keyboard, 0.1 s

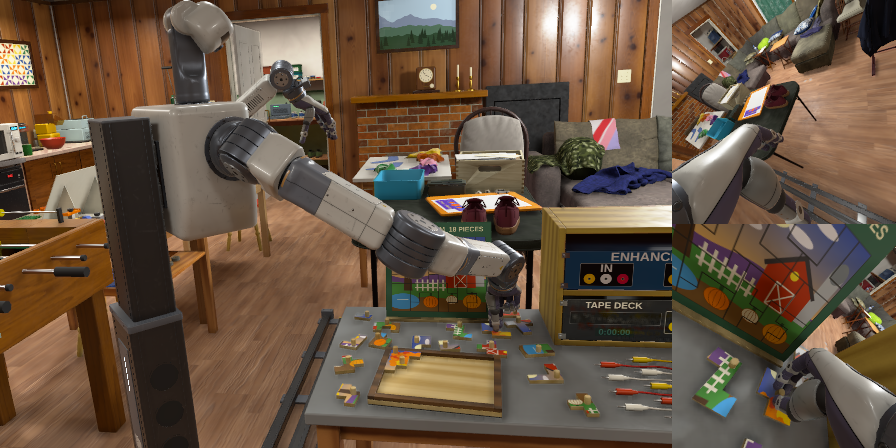R 353 587 1233, 0 100 0, 31 0 95, 5, tips 15 37 125, 24 57 126, 7 57 126, -10 40 66, -22 39 60. L -64 164 1740, 0 100 0, -82 0 -57, 96, tips 15 12 123, 21 -106 124, 4 -106 125, -13 -107 122, -28 -104 102. Base. Camera 611, -1 25 97, 100 6 0

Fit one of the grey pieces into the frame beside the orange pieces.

R> x5 thumb 0 3 -1 index -1 3 -1 middle 1 -2 -1
